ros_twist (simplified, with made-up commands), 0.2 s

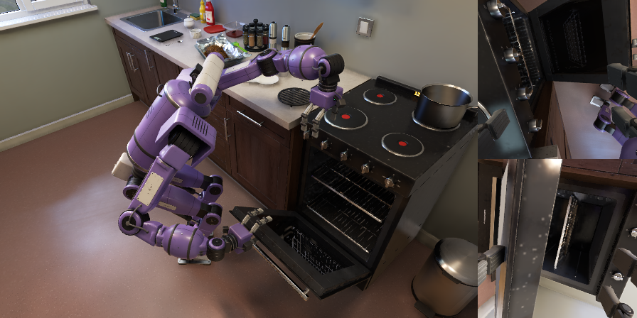R 404 -348 642, 76 59 -27, 22 16 96, 128. L 643 -165 1019, 0 0 -100, -79 -62 0, 128. Camera 340 -1138 1708, -2 76 -65, 100 -1 -5

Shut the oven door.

right_twist: {linear: {x: 0.114, y: 0.088, z: 0.187}, angular: {x: 0.09, y: -0.20, z: -0.01}}
right_gripper: {position: 0.128}
left_twist: {linear: {x: 0.000, y: 0.000, z: 0.000}, angular: {x: 0.00, y: 0.00, z: 0.00}}
left_gripper: {position: 0.128}
